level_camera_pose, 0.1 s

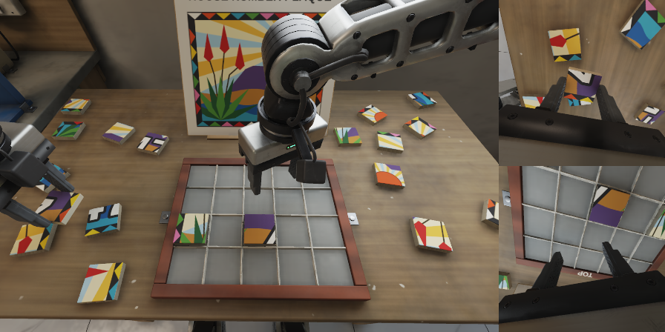R 45 320 217, 0 100 0, -90 0 -44, 66. L -314 320 169, 0 100 0, 12 0 99, 51. Base. Head -1 53. Camera 388, 0 80 61, 100 0 0
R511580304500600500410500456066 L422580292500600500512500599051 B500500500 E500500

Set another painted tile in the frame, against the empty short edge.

R523580310500600500417500444066 L434580297501600501511499599046
